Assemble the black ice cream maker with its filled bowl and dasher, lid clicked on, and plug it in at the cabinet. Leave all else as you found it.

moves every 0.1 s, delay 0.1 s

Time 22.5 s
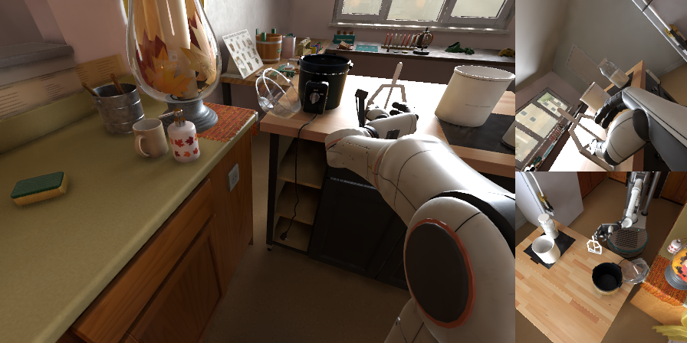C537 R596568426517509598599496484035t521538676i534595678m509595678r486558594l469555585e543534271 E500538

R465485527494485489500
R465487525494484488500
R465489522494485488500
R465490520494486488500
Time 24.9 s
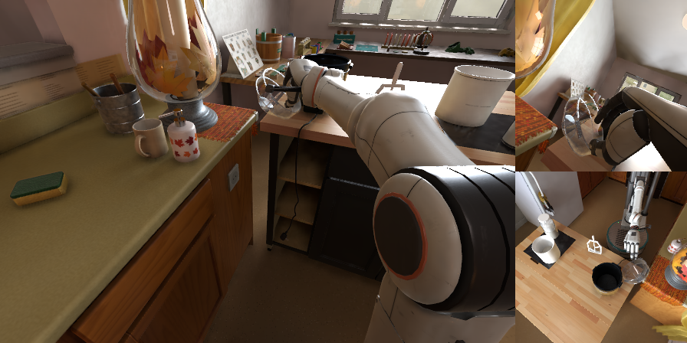C537 R529570450491579561505439579035t521538676i534595678m509595678r486558594l469555585e541536281 E500538

R498505496495494484500
R500504496495495485500
R501502496496497488500
R502501496497498492500
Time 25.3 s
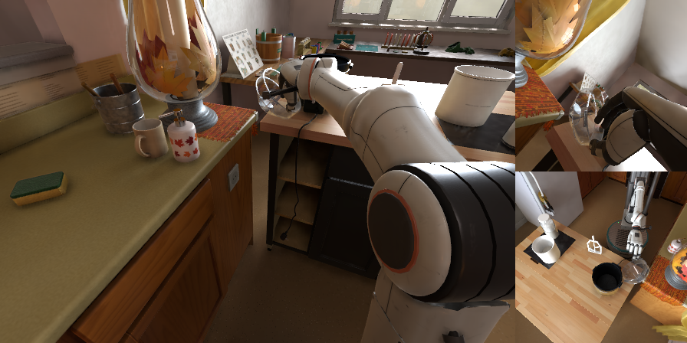C537 R529573448506584555485447583035t521538676i534595678m509595678r486558594l469555585e540536283 E500538

R502501497498498494500
R502500498498499496500
R501499498499499498500
hold
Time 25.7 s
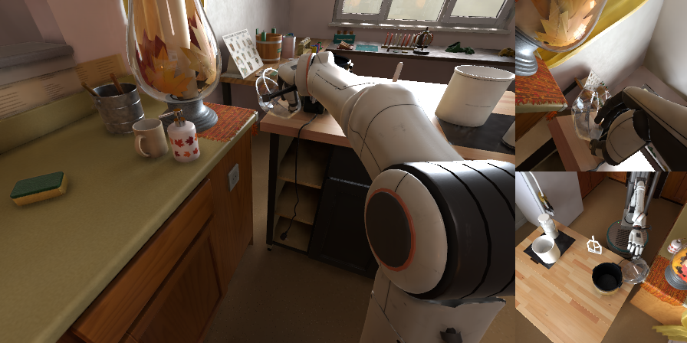C537 R530574447512585552479451585035t521538676i534595678m509595678r486558594l469555585e540536283 E500538

R501499499
hold
R501501500
R502508504
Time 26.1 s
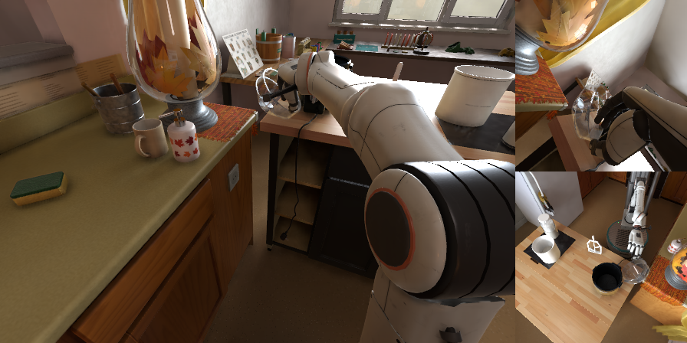C537 R530574447512585552479451585035t521538676i534595678m509595678r486558594l469555585e540536283 E500538

R502515509
R501518510501499500500
R500515508
R499513506
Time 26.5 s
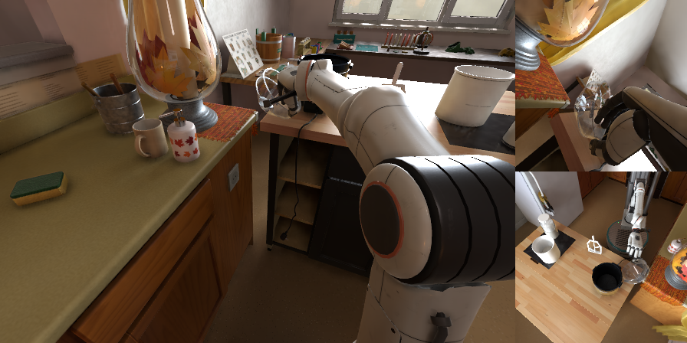C537 R531580451512584553478451584035t521538676i534595678m509595678r486558594l469555585e540537287 E500538

R497512506
R496512506
R496511505
R497506502
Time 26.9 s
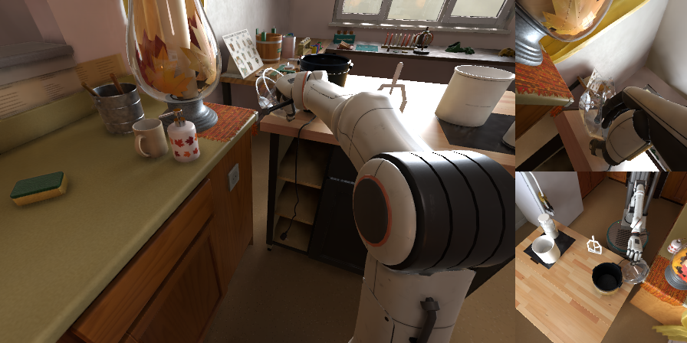C537 R529586454512584553478451584035t521538676i534595678m509595678r486558594l469555585e540539291 E500538

hold
hold
Rt500502500i500498500m500497500
Rt500504500i500496500m500495500
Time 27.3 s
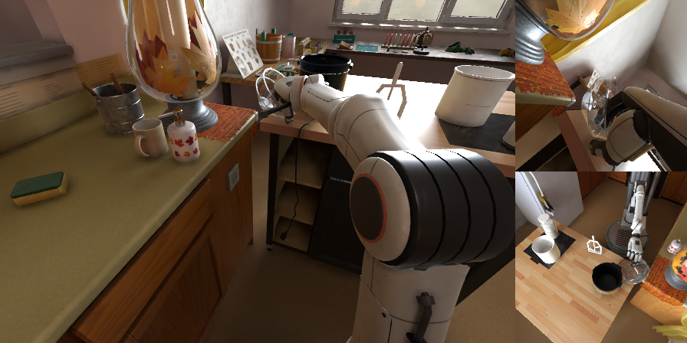C537 R529587455512584553478450584035t521539676i534594678m509595678r486558594l469555585e540539291 E500538

Ri500496500m500495500
Rt500503500i500496500m500494500
Rt500503500i500496500m500495500
Ri500496500m500494499
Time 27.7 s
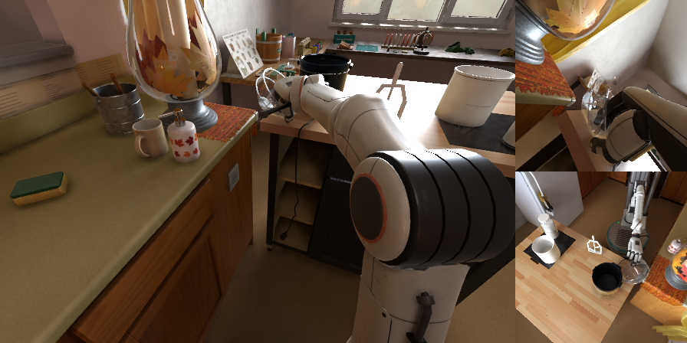C537 R529587455512584553478450584025t522542676i534590678m509588678r486558594l469555585e540539291 E500538

Rt500503500i500495500m500494499
Rt500503500i500495500m500495500
Rt500503500i500495500m500496500
Rt500503500i500495500m500496500
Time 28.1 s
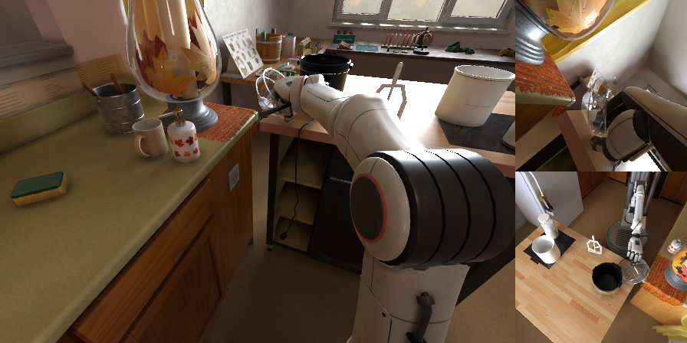C537 R529587455512584553478450584014t522546676i534583678m509581678r486558594l469555585e540539291 E500538

Rt500503500i500495500m500495500
Rt500504500i500495500m500496500
Rt499504500i500495500m500495500
Rt499504500i500495500
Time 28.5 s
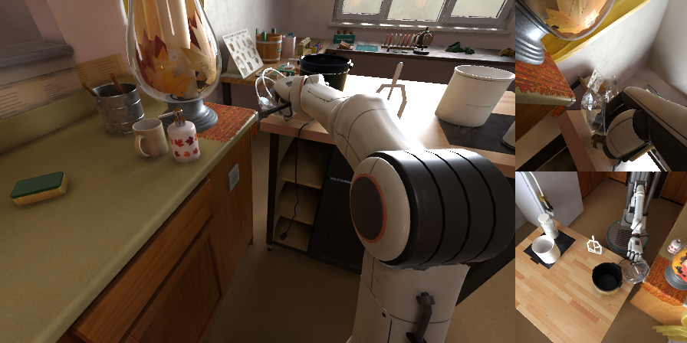C537 R529587455512584553478450584005t522551676i534577678m509576678r486558594l469555585e540539291 E500538

Rt500504500i500496500
Rt501513496i498494497m499494497r500500498l501500498
Rt503528489i496488494m498488493r500500496l501501496
Rt505539482i495482491m498482489r500500496
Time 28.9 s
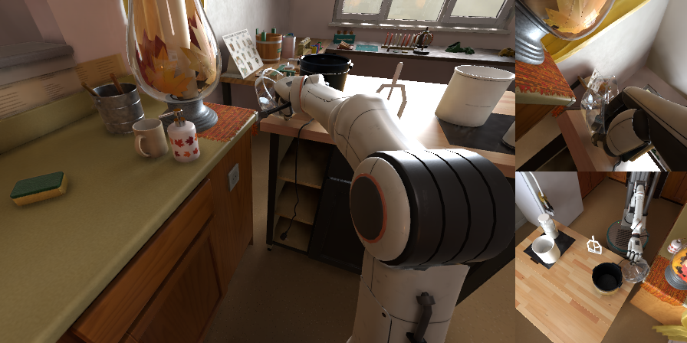C537 R529587455512584553478450584001t521553676i534575678m509574678r486558593l470555584e540539291 E500538

Rt505536483r500500496l501501496
Rt505536484i496480492m499481490r500500496l501501496
Rr500500496
Rr500501496l500501497
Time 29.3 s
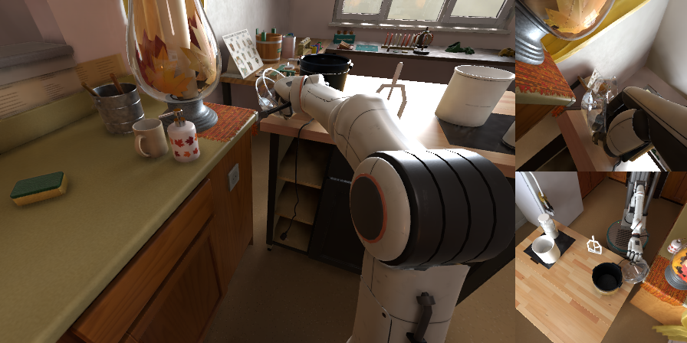C537 R529587455512584553478450584000t520554676i532575678m504574678r486558587l470557578e540539291 E500538

Rt505538483r500501496l500501497
R501499499
R500493497500500502500i496480491m505482490r499501496l500501497
R499486494500500503500
